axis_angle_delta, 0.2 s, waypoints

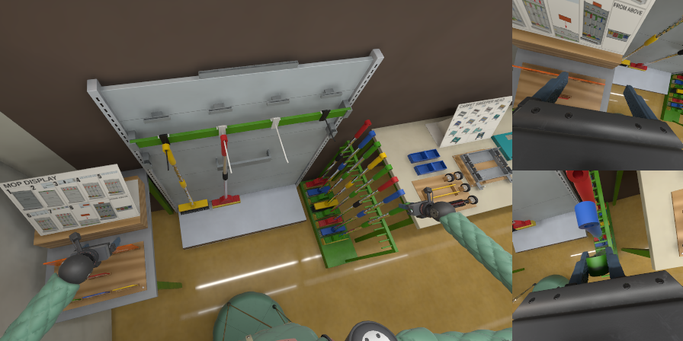R 450 -850 202, 42 -2 -91, -5 -100 0, 30. L 622 502 291, 51 -2 -86, -5 -100 0, 102. Base. Camera 339 67 1355, 37 -20 -91, -28 -95 9

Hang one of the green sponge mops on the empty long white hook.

right position: 0.0 0.0 0.3; rotation: 0.79 0.58 -0.21 0.1; gripper: 0.0
left position: 0.0 0.0 0.0; rotation: -0.47 -0.88 0.06 0.1; gripper: 10.2
base: 0.0 0.0 0.0
